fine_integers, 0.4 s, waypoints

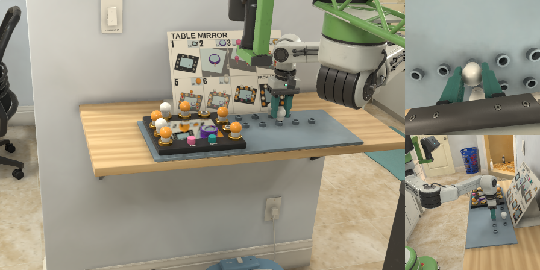R 835 -95 53, 0 0 -100, 0 100 0, 33. Base. Camera -710 668 730, 87 -28 -41, -28 -96 5
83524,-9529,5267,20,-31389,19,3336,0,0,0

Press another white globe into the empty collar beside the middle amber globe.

84504,-5958,10203,23,-31400,13,2349,4,5,1
